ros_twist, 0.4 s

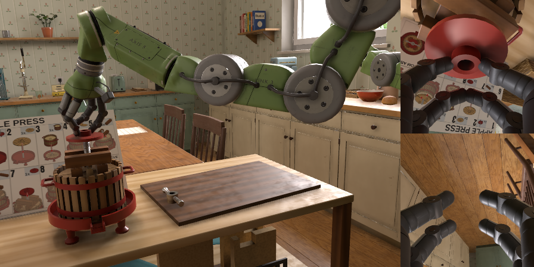R 549 -466 281, 36 -21 -91, 50 86 0, 26, tips 19 -21 146, 18 21 146, -18 21 147, -18 -21 146. L 642 491 269, 43 10 -90, -23 97 0, 24, tips 18 18 146, 18 -22 146, -18 -6 141, -18 4 141. Base. Camera -209 774 413, 77 -60 -21, -62 -78 -4

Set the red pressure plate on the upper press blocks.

right_twist: {linear: {x: 0.000, y: 0.000, z: 0.000}, angular: {x: 0.00, y: 0.00, z: 0.00}}
right_gripper: {position: 0.026}
right_thumb: {thumb_x: 0.000, thumb_y: 0.000, thumb_z: 0.000}
right_index: {index_x: 0.000, index_y: 0.000, index_z: 0.000}
right_middle: {middle_x: 0.000, middle_y: 0.000, middle_z: 0.000}
right_ring: {ring_x: 0.000, ring_y: 0.000, ring_z: 0.000}
left_twist: {linear: {x: -0.001, y: -0.001, z: -0.063}, angular: {x: 0.00, y: 0.00, z: 0.00}}
left_gripper: {position: 0.010}
left_thumb: {thumb_x: 0.000, thumb_y: 0.000, thumb_z: 0.000}
left_index: {index_x: 0.000, index_y: 0.000, index_z: 0.000}
left_middle: {middle_x: 0.000, middle_y: 0.000, middle_z: 0.000}
left_ring: {ring_x: 0.000, ring_y: 0.000, ring_z: 0.000}
cmd_vel: {linear: {x: 0.000, y: 0.000}, angular: {z: 0.000}}
